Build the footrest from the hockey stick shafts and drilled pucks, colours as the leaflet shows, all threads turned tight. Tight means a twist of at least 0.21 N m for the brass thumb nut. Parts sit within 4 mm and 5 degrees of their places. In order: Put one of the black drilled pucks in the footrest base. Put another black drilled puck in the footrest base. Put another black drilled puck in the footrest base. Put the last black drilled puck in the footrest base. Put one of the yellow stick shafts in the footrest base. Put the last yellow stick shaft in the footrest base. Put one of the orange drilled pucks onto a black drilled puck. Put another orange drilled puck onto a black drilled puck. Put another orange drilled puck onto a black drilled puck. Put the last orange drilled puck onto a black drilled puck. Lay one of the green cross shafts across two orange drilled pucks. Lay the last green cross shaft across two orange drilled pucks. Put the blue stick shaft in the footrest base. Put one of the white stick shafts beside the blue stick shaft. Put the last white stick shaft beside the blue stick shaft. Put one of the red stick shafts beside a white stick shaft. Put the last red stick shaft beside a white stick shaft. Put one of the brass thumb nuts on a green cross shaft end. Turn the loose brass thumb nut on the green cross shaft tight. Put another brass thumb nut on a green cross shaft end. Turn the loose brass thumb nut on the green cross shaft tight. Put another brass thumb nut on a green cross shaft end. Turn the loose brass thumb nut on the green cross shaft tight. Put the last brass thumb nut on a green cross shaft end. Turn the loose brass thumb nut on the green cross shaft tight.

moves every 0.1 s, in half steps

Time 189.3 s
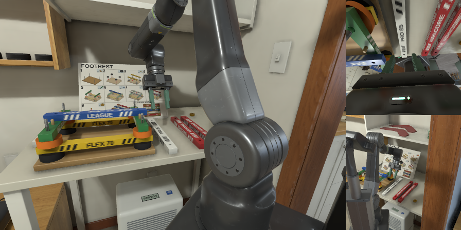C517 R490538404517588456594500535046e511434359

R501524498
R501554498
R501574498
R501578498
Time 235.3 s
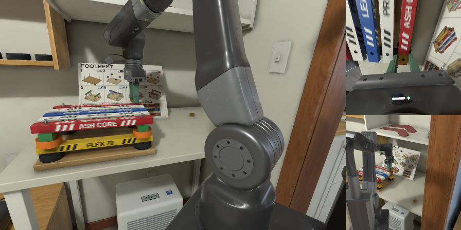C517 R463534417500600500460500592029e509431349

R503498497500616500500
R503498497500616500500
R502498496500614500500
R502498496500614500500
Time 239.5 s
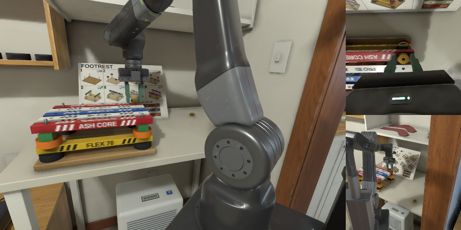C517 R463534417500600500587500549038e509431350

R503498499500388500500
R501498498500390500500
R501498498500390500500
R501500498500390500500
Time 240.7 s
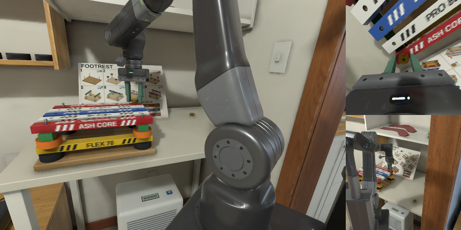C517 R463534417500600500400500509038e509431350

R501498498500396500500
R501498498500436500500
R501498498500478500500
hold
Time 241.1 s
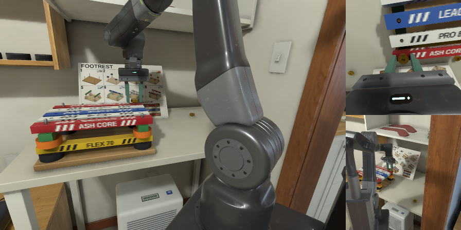C517 R463534416500600500405500470038e509431350

hold
R501500498502502501462
hold
R503498499500500500500
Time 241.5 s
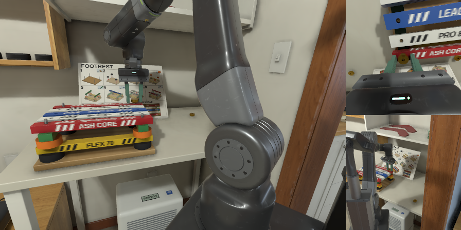C517 R463534416500600500404500471037e509431349

hold
hold
hold
R501500498500508500500
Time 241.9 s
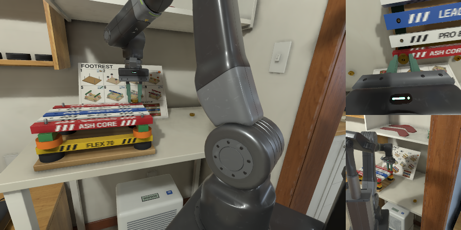C517 R463534417500600500404500471029e509431350

R501500498500546500500
R501500498500588500500
R501500498500608500500
R503500499500610500500
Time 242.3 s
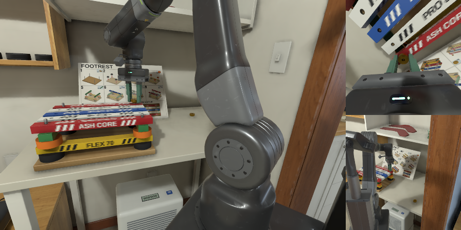C517 R463534417500600500407500536029e509431350

R503500499500610500500
R503500499500612500500
R503500499500612500500
R503500499500610500500
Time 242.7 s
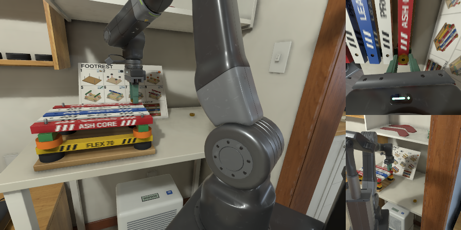C517 R463534417500600500465500594029e509431350

R503500499500610500500
R503500497500610500500
R503500497500612500500
R503500497500612500500
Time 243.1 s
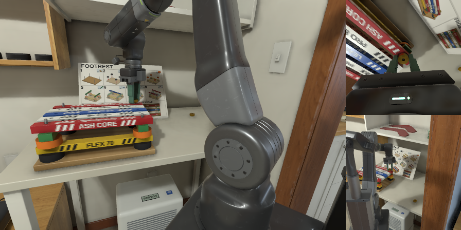C517 R463534417500600500547500588029e509431350

R503500497500610500500
R503500497500610500500
R503500497500612500500
R502500496500612500500
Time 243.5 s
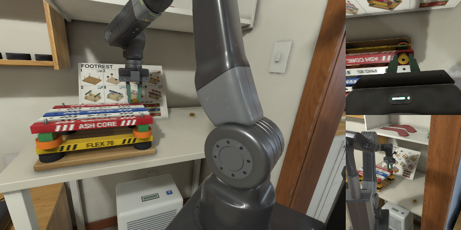C517 R463534417500600500597500523029e509431350

R502500496500610500500
R502500496500610500500
R502500496500610500500
R502500496500610500500
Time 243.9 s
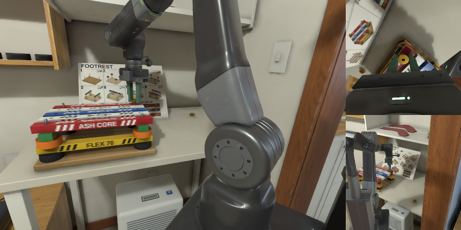C517 R463534417500600500582500443029e509431350

R502500496500612500500
R502500496500612500500
R502500496500610500500
R499500497500610500500
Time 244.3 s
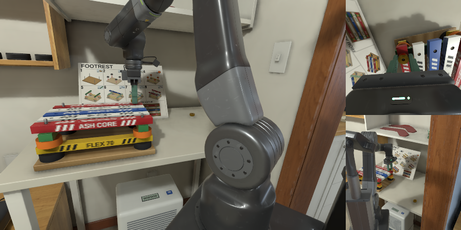C517 R463535417500600500512500401029e509431350

R499500497500610500500
R501500498500604500500
R501500498500564500500
R501500498500522500500
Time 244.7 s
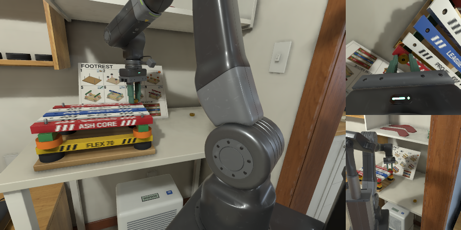C517 R463535417500600500454500411029e509431350

hold
hold
R501500498500500500510
R501500498500500500509
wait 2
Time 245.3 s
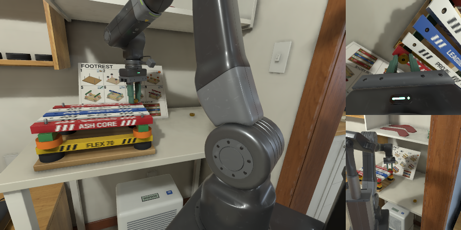C517 R463535417500600500453500412038e509431350

hold
R501498498
R501498498500492500500
R501498498500452500500
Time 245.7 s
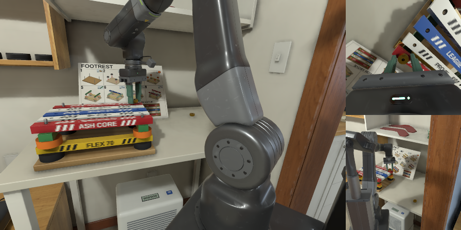C517 R463535417500600500460500408038e509431350

R501498498500412500500
R501498498500394500500
R501498498500390500500
R501498498500388500500
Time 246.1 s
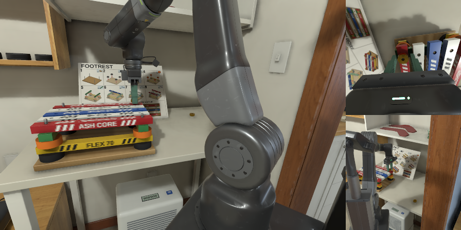C517 R463535416500600500538500408038e509431350

R501500498500388500500
R503500499500390500500
R503498499500390500500
R501498498498390499500
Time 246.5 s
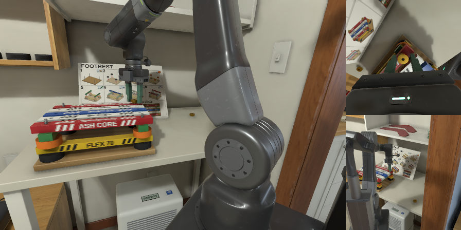C517 R463534417500600500595500467038e509431349

R501500498498390499500
R500500500500390500500
R501498498500390500500
R501498498500388500500
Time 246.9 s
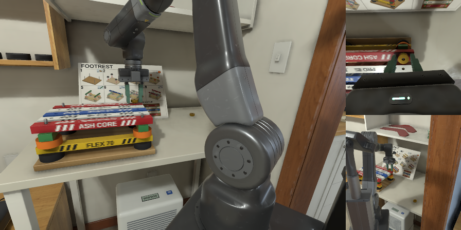C517 R463535417500600500587500549038e509431350

R501498498500388500500
R503498499500390500500
R501498498500390500500
R501500498500390500500
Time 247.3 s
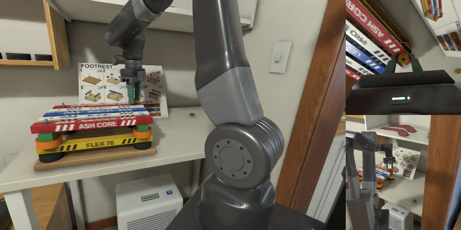C517 R463535417500600500521500598038e509431350

R501500498500390500500
R503498499500390500500
R503498499500388500500
R501498498500388500500
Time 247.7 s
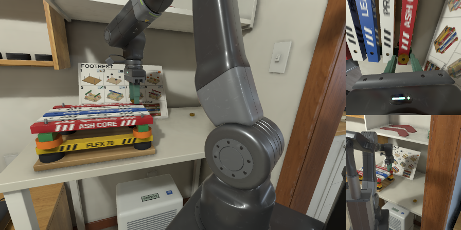C517 R463535417500600500441500580038e509431350

R501500498500390500500
R501500498500390500500
R501498498500390500500
R501498498500390500500
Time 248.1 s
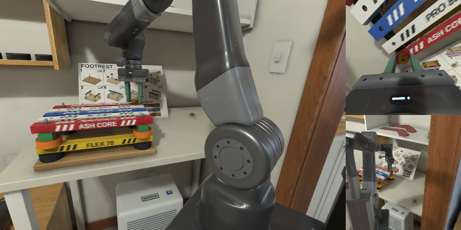C517 R463535417500600500400500509038e509431350

R501498498500396500500
R501498498500436500500
R501498498499478502500
hold
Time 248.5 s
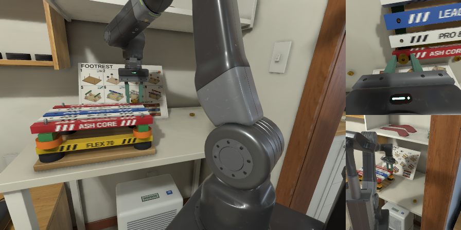C517 R463535416500600499405500470038e509431350

hold
R503500499502502501462
hold
R501498498
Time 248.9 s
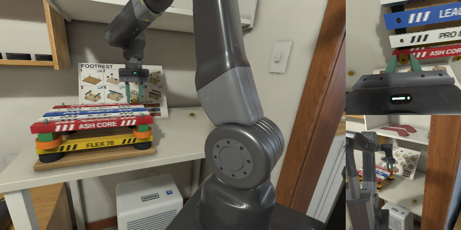C517 R463535417499600500404500471029e509431350

hold
hold
hold
R501498498500508500500
R501498498500546500500
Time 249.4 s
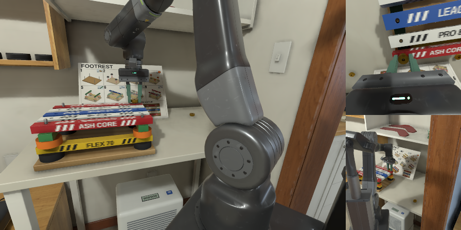C517 R463535417500600500403500478029e509431350

R501498498500588500500
R501498498500606500500
R503498499500610500500
R503498499500612500500
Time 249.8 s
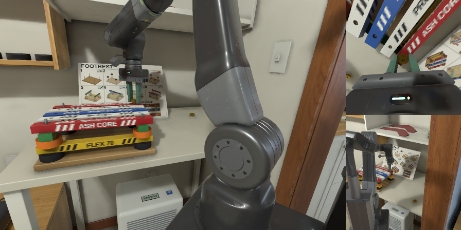C517 R463535417500600500416500554029e509431349

R503498499500612500500
R503498499500610500500
R503498499500610500500
R503498499500610500500
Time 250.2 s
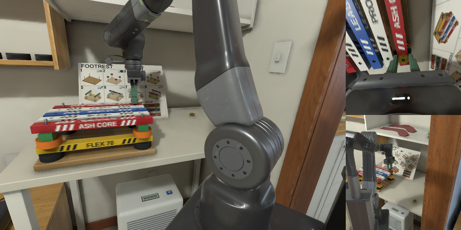C517 R463535417500600500485500599029e509431350

R503498497500612500500
R503498497500612500500
R503498497500610500500
R503498497500610500500
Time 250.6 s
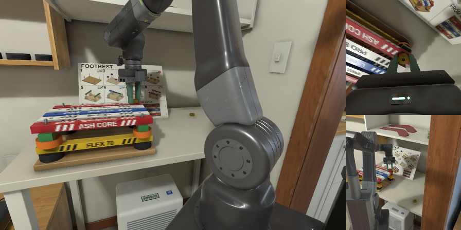C517 R463535417500600500564500577029e509431350

R503498497500612500500
R502498496500612500500
R502498496500610500500
R502498496500610500500
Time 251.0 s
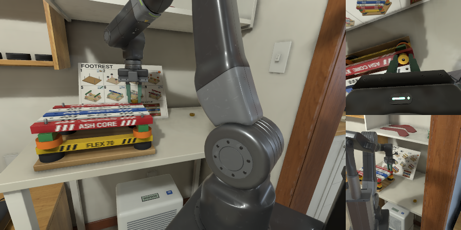C517 R463535417500600500600500503029e509431350

R502498496500610500500
R502498496502612501500
R502498496502612501500
R502498496500610500500
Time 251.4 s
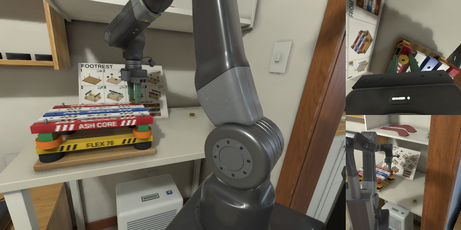C517 R463535417500600500568500427029e509431350

R502498496499610502500
R502498496500610500500
R501498498500612500500
R501498498500612500500
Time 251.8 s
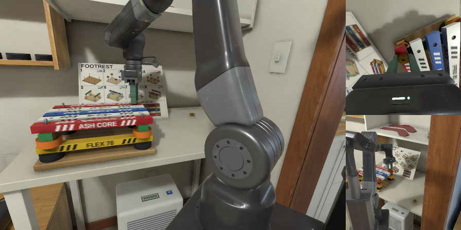C517 R463535417500600500490500400029e509431350

R501498498500602500500
R501498498500564500500
hold
hold
